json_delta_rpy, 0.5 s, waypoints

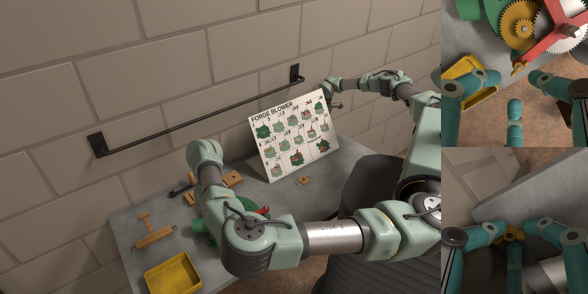R 515 -602 17, 12 -6 -99, -9 99 -7, 24, tips 0 -19 146, 17 10 146, -17 10 146. L 528 303 199, 0 -1 -100, -50 -87 1, 36, tips 0 26 146, 22 -13 147, -23 -13 147. Base. Camera 128 725 876, 51 -62 -59, -81 -57 -10

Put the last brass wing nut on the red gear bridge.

{"right": {"position": {"x": 0.1, "y": -0.2, "z": -0.3}, "grip": 0.09, "thumb": {"thumb_x": 0.0, "thumb_y": 3.7, "thumb_z": -1.2}, "index": {"index_x": -5.5, "index_y": -3.2, "index_z": -2.1}, "middle": {"middle_x": 5.4, "middle_y": -3.3, "middle_z": -2.1}}, "left": {"position": {"x": 0.0, "y": -0.2, "z": 0.0}, "rotation": {"roll": -0.1, "pitch": 0.0, "yaw": 0.0}, "thumb": {"thumb_x": 0.0, "thumb_y": 0.2, "thumb_z": 0.1}, "index": {"index_x": -0.4, "index_y": 0.6, "index_z": -0.7}, "middle": {"middle_x": 0.3, "middle_y": 0.2, "middle_z": 0.1}}}
